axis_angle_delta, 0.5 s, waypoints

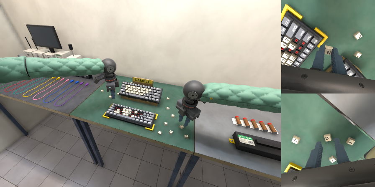R 620 -141 49, 0 0 -100, -77 -64 0, 28. L 750 296 72, 1 0 -100, 96 29 1, 16. Camera 149 15 569, 79 13 -60, 16 -99 0

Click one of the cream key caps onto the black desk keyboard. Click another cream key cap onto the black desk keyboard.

right position: 0.0 0.0 0.0; rotation: -0.63 0.06 0.77 0.1
left position: -7.7 -6.9 -0.2; rotation: 0.00 0.02 1.00 33.6; gripper: 0.0
